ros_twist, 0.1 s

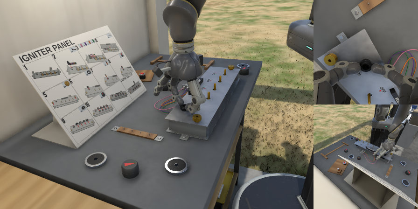R 510 103 59, 0 1 -100, 54 -84 -1, 22, tips 0 -24 158, 30 125 157, 0 22 160, -30 124 157. Base. Camera 538 795 428, 8 -89 -46, -100 -5 -8

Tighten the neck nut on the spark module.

twist: {linear: {x: 0.000, y: 0.002, z: 0.005}, angular: {x: 0.02, y: -0.02, z: -0.85}}
gripper: {position: 0.007}
thumb: {thumb_x: 0.000, thumb_y: 0.000, thumb_z: 0.000}
index: {index_x: 0.000, index_y: 0.000, index_z: 0.000}
middle: {middle_x: 0.000, middle_y: 0.000, middle_z: 0.000}
ring: {ring_x: 0.000, ring_y: 0.000, ring_z: 0.000}
cmd_vel: {linear: {x: 0.000, y: 0.000}, angular: {z: 0.00}}
